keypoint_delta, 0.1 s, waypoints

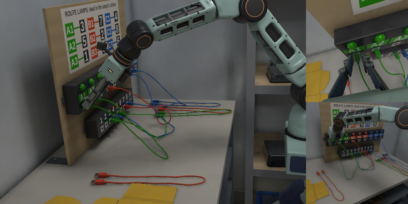R -229 353 1109, -64 74 19, 27 -1 96, 27. Base. Camera 570, -2 32 95, 100 7 0

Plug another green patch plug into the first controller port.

R510490495500500500500500500 B500500500
